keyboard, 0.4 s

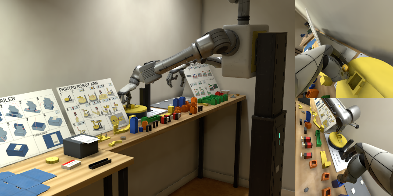R 187 413 2495, 0 100 0, -99 0 -12, 53, tips 13 16 134, 26 85 136, 7 85 136, -11 44 71. L -144 518 2329, 0 100 1, 83 -1 56, 24, tips 15 -30 134, 26 -69 136, 7 -70 135, -11 -43 70. Base. Camera 604, 0 20 98, 100 0 0

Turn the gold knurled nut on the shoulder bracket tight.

L> r1 s1 e23 x21 thumb 2 -17 -4 index -2 8 -3 middle -1 7 -3 ring 0 -1 -4
